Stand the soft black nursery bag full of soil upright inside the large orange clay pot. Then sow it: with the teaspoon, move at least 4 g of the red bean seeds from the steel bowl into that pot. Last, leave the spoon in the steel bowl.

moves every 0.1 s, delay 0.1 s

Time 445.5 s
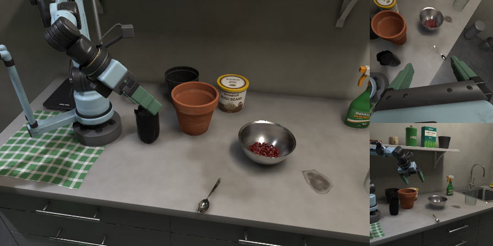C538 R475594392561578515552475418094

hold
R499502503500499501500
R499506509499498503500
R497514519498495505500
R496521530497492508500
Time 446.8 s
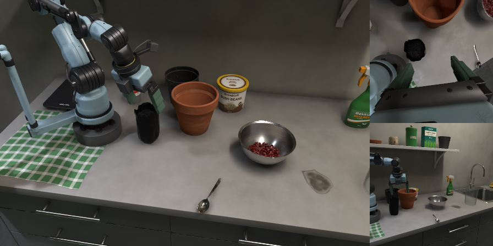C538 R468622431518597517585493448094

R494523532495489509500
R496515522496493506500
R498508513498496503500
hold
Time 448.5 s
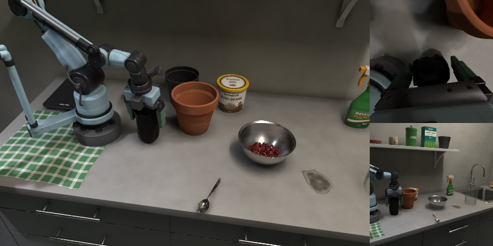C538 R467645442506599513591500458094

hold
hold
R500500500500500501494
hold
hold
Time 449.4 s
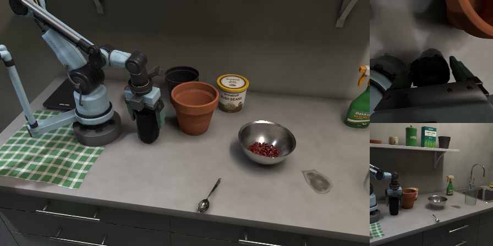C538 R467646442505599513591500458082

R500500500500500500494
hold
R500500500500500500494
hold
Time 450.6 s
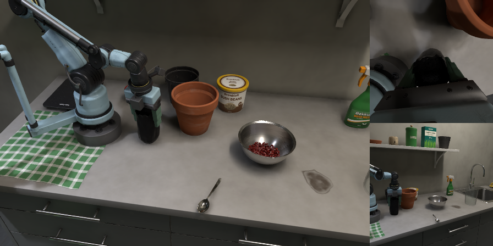C538 R467644442506599513591500458064

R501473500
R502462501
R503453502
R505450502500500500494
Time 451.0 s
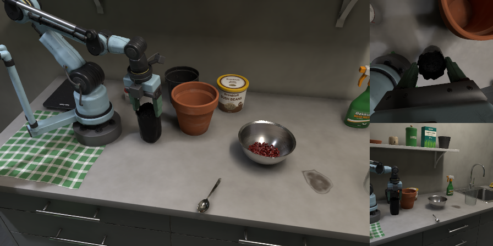C538 R467633442506599512591500458068

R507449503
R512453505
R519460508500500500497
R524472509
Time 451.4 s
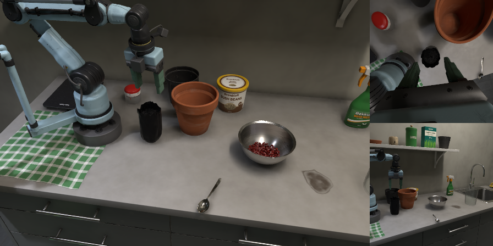C538 R472611444505599512591500458062

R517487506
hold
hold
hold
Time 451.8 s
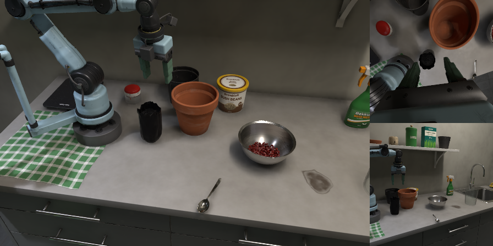C538 R476608445505599512591500458061

R498505499500500500533
R495512498
R491524496
R488533494
R486538493
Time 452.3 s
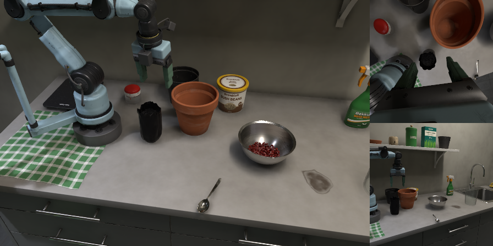C538 R474615444505599512591500458088

R486537494
R489529495
R492519497500500500500
R496509498
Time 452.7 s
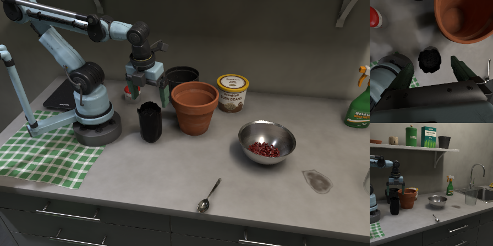C538 R469627442506599512591500458094

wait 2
R500500500
hold
R500503500
R500507501
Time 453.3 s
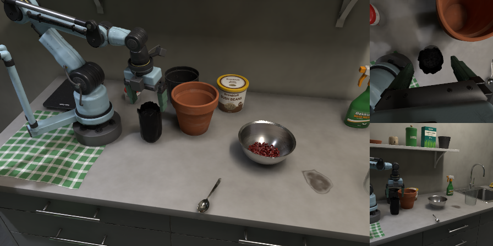C538 R468629442506599512591500458094

R501515501
R501523501
R501529502
R501531502
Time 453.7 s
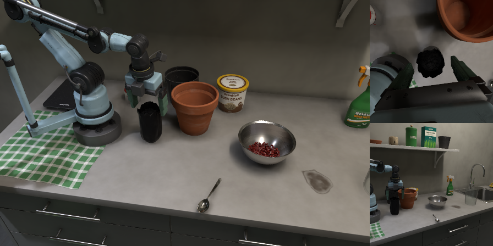C538 R469637442506599512591500458094

R501526502
R500520501
R500512501
hold
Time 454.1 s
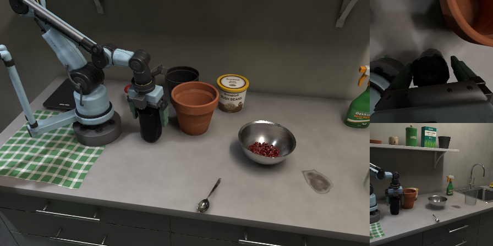C538 R469646443506599512591500458094

hold
hold
R500500500500500500494
hold
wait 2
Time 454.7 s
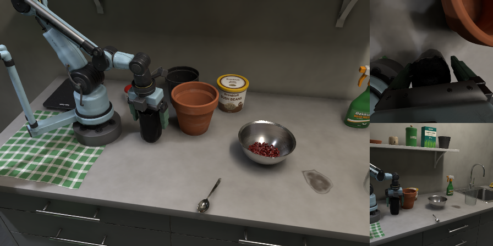C538 R469647443506599512591500458094

hold
R500500500500500500494
hold
R500500500500500500494
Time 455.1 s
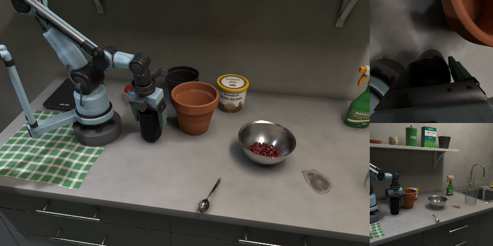C538 R469647443506599512591500458082

hold
R500500500500500500494
hold
R500500500500500500494
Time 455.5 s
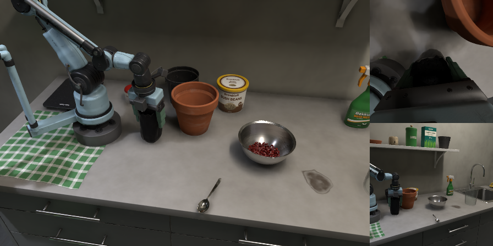C538 R469647443506599512591500458071

hold
R500500500500500500494
hold
hold
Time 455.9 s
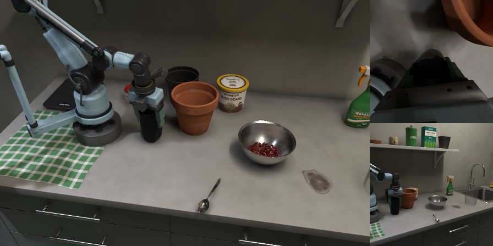C538 R469647443505599513591500458065

hold
R500500500500500499494
hold
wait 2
R500496500
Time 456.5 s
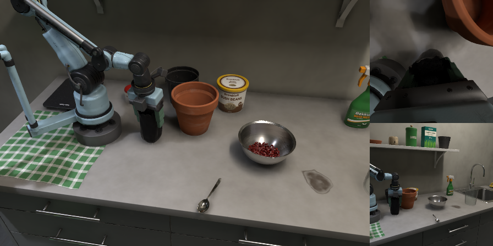C538 R469647443506599513591500458063

R500491500
R501483500
R501475500
R501466500
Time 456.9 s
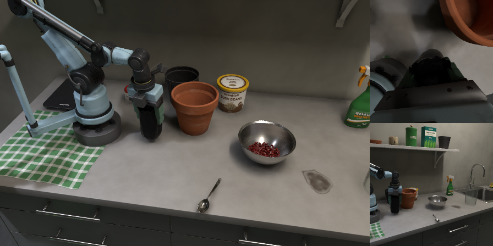C538 R469643443506599513591500458063

R502461501
R504457501
R505454502
R507454503
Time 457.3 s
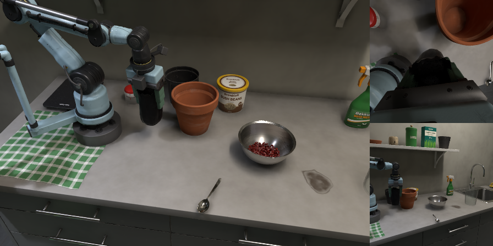C538 R470624443506599512591500458063

R509456504
R516464506
R523473509
R533484513
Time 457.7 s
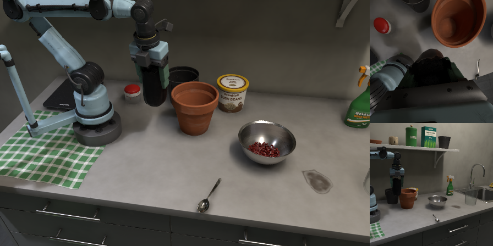C538 R475611445506599512591500458063

R539493515
R543498517
R544499518
R541500516
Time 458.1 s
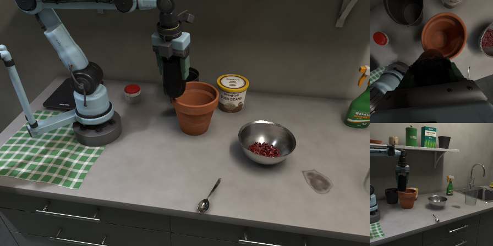C538 R490608451506599512591500459063

R536500514
R527500510
R517499507
R508499504
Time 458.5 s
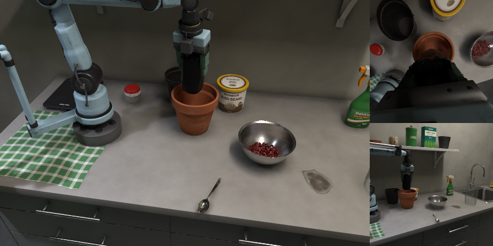C538 R504608457506599512591500458063

hold
hold
R500499499
hold
R500503500
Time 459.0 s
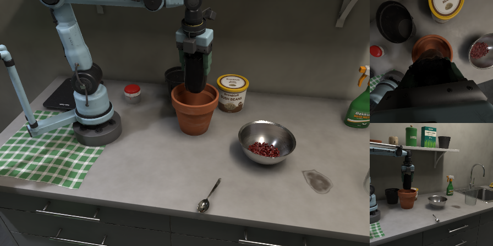C538 R505608457506599513591500458063

R500511500
R500523500
R500536500
R500544500
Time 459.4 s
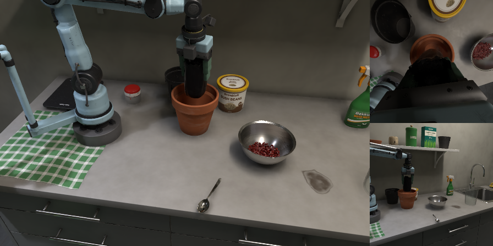C538 R505617457506599513591500458063

R500548500
R500547500
R499543500
R499536500
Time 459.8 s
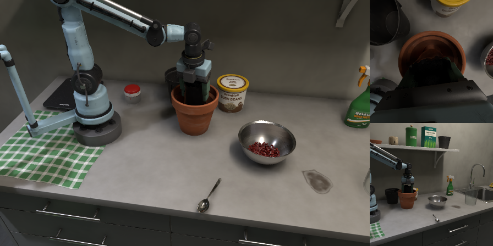C538 R505634457506599513591500458063

R500526500
R500518500
R500511499
R500506499
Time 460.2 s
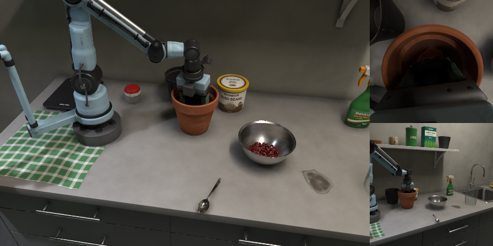C538 R505645457506599513591500458063

hold
hold
R500500500500500500517
hold
hold
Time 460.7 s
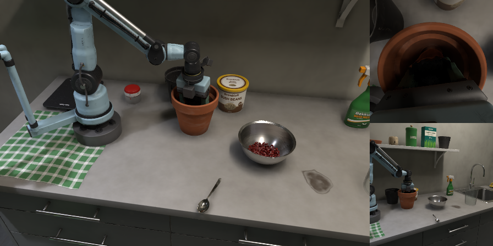C538 R505645457506599513591500458063

hold
hold
hold
R500499500
R500495500
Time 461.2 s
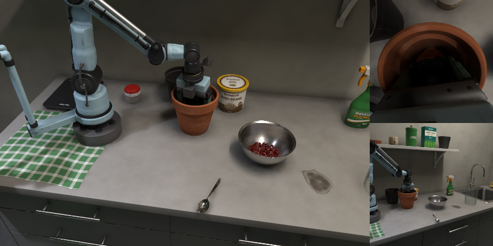C538 R505645457506599513591500458080

R500490500
R499480499
R499471498
R497465496
